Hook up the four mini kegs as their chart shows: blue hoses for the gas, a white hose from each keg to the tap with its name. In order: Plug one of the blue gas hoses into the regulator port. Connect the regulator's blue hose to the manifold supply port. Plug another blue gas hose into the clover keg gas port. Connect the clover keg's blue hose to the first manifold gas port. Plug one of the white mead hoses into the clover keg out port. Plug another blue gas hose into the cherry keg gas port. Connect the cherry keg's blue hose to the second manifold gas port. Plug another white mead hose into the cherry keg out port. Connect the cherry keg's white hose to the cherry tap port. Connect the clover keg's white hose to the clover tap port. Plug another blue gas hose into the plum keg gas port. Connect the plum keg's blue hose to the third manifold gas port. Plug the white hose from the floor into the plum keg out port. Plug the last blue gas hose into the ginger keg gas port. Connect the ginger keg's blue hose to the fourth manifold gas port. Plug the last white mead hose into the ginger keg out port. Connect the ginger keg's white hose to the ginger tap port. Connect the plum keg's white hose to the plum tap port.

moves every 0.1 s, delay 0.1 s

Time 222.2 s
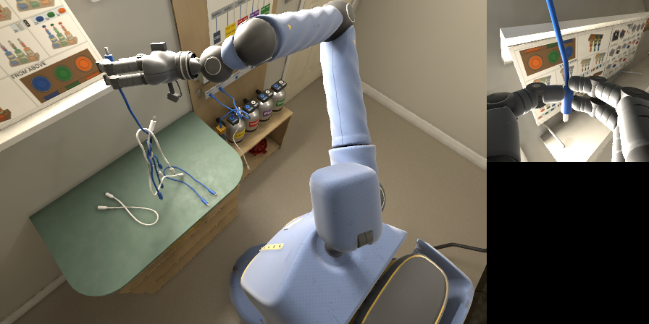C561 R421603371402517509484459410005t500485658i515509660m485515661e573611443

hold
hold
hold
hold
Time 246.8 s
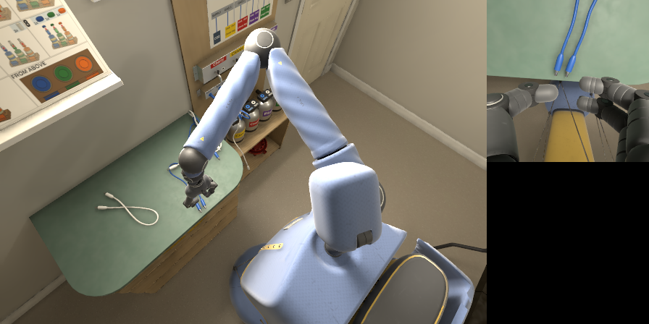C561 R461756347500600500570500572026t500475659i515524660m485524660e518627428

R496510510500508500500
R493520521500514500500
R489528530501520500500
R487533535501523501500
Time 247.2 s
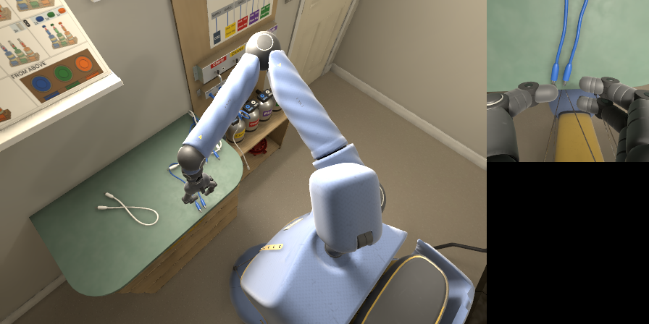C561 R458764355501600500582500557026t500475659i515524660m485524660e519634432

R487534536501524501500
R489532531500521501500t500499500i500499500m500499500e508526512
R492528522501516501500t500503498i500496498m500496498e504522508
R495523512501510501500t500500499i500499499m500498499e501518505
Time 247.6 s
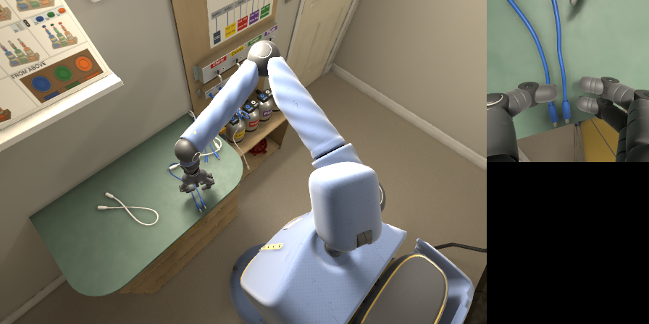C561 R453778368500600500595500531025t500475658i515523660m485523660e522645437

R498519504t500504498i500496498m500495498e499518504
R499515500t500500501i500501501m500501501e498513502
R500511499e498511501
R501507499
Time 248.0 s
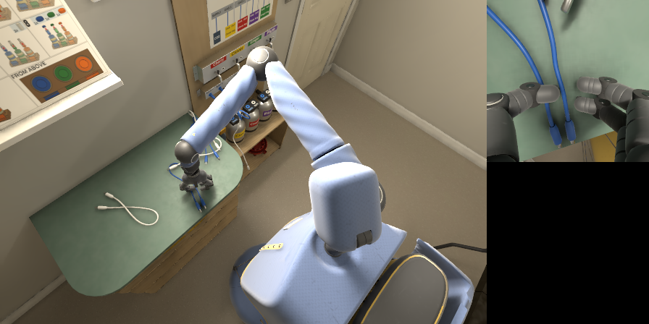C561 R452785369500600500596500527022t500477658i515522659m485521660e521650437

Rt500499501
R500500499
hold
Rt500499500
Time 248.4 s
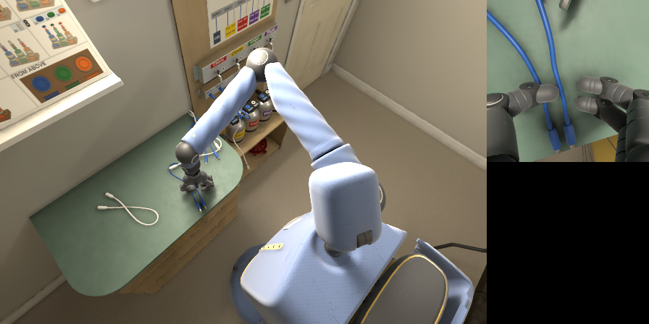C561 R452786369500600500596500527023t500477659i515522660m485522660e521651438

Rt500501500
Ri500499500
Rt500503500i500497500m500497500
Rt500505500i500495500m500495500
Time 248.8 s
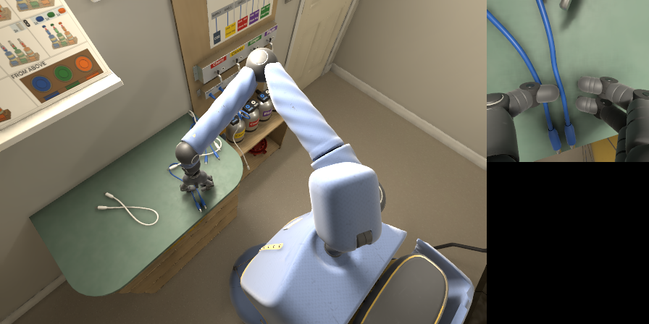C561 R452786369500600500596500527022t500478658i515521660m485522660e521651438

hold
Rt500504500i500495500m500495500
Rt500503500i500495500m500495500
Rt500503500i500495500m500495500
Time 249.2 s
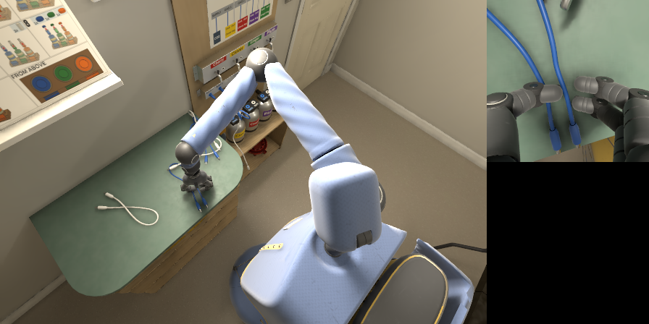C561 R452786369500600500596500527012t500482659i515516660m485516660e521651438

Rt500504500i500495500m500495500
Rt500504500i500495500m500495500
Rt500505499i500495500m500495499
Rt500505499i500495500m500494499
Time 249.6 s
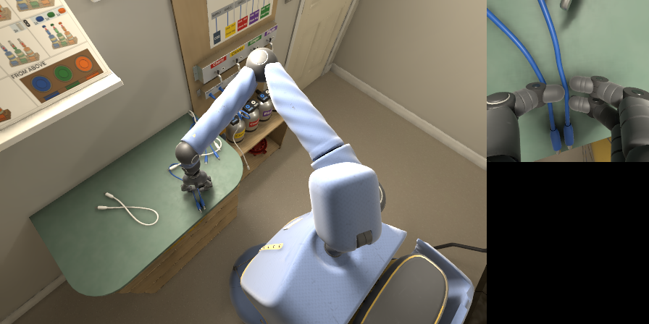C561 R452786369500600500596500528003t500485659i515510660m485511661e521651438

Rt500500499i500495500m500494499
Ri500495500
Rt500502499i500499500m500498499
Rt500507497i500498498m500496497
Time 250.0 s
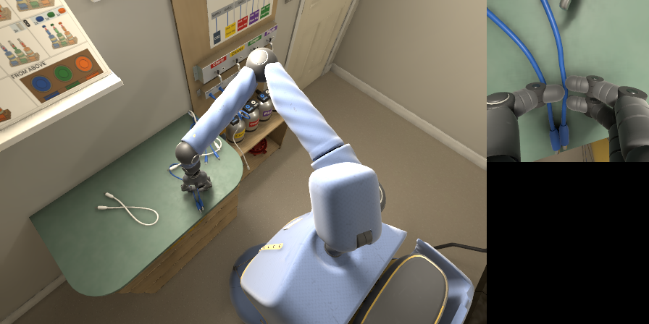C561 R452786369500600500596500528001t500484660i515505660m485509661e521651438

Rt500511495i500496497m500494496
Rt500512494i500494496m500492495
hold
Ri500493496
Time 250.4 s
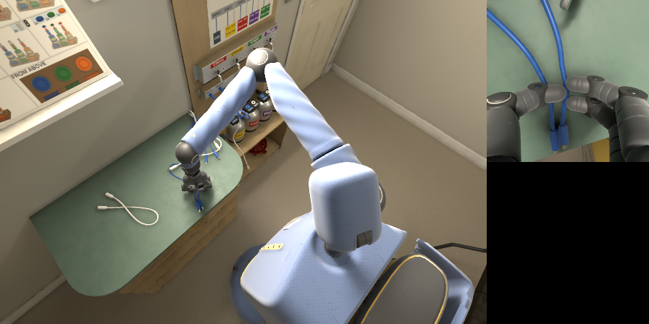C561 R452786369500600500596500528000t500486659i515507660m485509660e521651438

hold
Ri500492496m500492496
hold
Rt500512493i500491495m500491495
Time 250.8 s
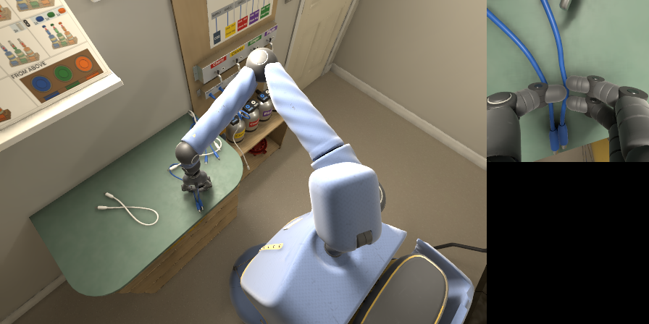C561 R452786369500600500596500528000t500487659i515507660m485508661e521651438

R505499501500495500500t500517489i500487492m500486492
R510498503500488500500t500519487i500486491m500485491
R515498506500483499500i500485491
R517497507500480499500
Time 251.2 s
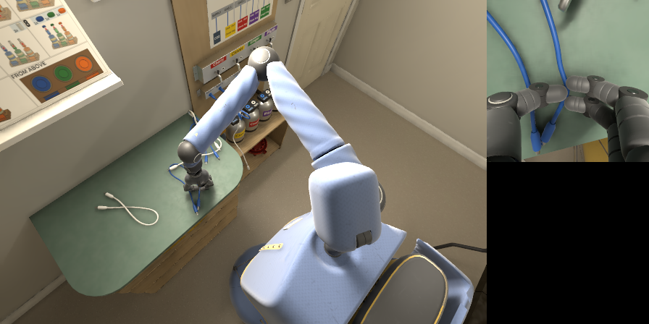C561 R456785371500600500591500541000t500488659i515507660m485506660e524650439

R516497507500480499500
R513497506500483500500
R508498503500490500500t500512491i500491494m500493494
Rt500499496i500505498m500506498
